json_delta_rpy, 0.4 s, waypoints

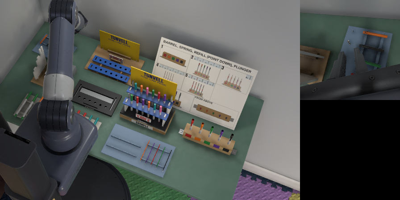R 490 327 53, -29 57 -77, 89 46 0, 20. Base. Camera -488 -543 1689, 48 17 -86, 41 -91 4

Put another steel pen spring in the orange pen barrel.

{"arm": {"position": {"x": -18.1, "y": 35.8, "z": -19.5}}, "base": {"forward": 0.0, "left": -0.1, "turn_left": 0.0}}
